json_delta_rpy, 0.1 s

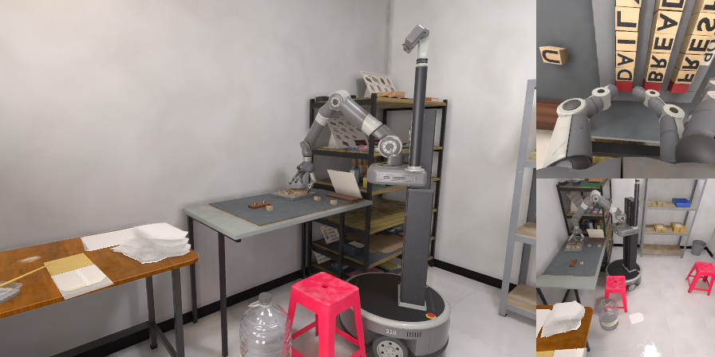R 582 -191 74, 1 -1 -100, 91 -42 1, 24, tips 0 -26 176, 30 124 157, 0 22 178, -30 125 157. Base. Camera 27 1887 491, 37 -91 -17, -93 -37 -1

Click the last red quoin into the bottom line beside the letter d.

{"arm": {"position": {"x": 0.0, "y": 0.0, "z": -1.9}, "grip": 0.09, "thumb": {"thumb_x": 0.0, "thumb_y": 1.2, "thumb_z": 0.0}, "middle": {"middle_x": 0.0, "middle_y": -1.5, "middle_z": 0.0}}}
